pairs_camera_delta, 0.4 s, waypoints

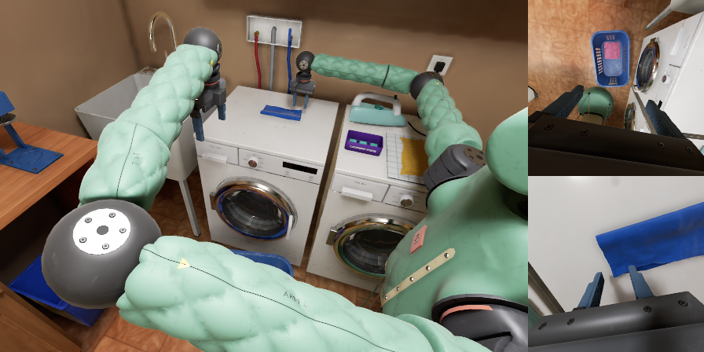R 178 -352 1341, -3 73 68, -93 -26 24, 44. L -149 -143 771, -3 74 67, 38 -62 69, 110. Camera 1549, 3 -74 -68

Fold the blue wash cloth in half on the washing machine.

R: position x=-3 y=+11 z=-16 rotation rx=-0.1 ry=+0.1 rz=+0.2 | L: position x=+0 y=+0 z=+1
